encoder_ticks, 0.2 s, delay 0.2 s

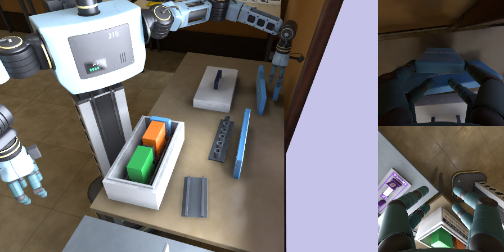R joints 81 88 -78 127 91 -93 -137, 363 -337 191, 0 0 -100, -100 6 0, 41, tips 19 -29 131, 19 29 131, -19 29 131, -19 -29 131. L joints 53 95 -68 67 -82 77 -88, 331 679 120, 0 0 -100, 51 -86 0, 71, tips 18 42 131, 19 -45 131, -19 -21 129, -19 21 129. Torso joints 709. Base. Camera 901 -250 735, -60 45 -66, 60 80 0
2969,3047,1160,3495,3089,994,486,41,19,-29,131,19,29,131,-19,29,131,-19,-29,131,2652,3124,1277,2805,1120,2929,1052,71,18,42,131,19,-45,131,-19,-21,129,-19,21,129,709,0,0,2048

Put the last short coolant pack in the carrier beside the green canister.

2968,3047,1159,3495,3088,995,486,41,19,-29,131,19,29,131,-19,29,131,-19,-29,131,2758,3201,1344,3014,1080,3087,1313,57,18,35,131,19,-35,131,-19,-34,131,-19,33,131,709,0,0,2048
